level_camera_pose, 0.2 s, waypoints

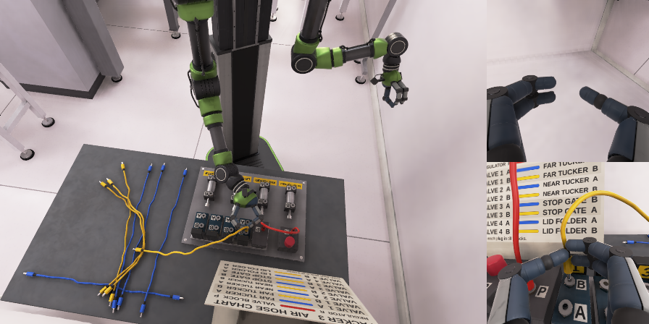R 33 951 286, 3 3 -100, -100 -2 -3, 0, tips 0 -7 127, 12 6 132, -12 11 130. L 638 829 764, 18 47 -86, 3 88 48, 31, tips 0 24 129, 12 -24 130, -12 -24 130. Base. Camera 1073, 2 86 51, 100 -2 0
R508738322503503400400498497000t500500500i500500500m500500500 L660707441518547414503588548031t500500500i500500500m500500500 B500500500

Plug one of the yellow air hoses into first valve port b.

R508739321t500512492i500487491m500491495
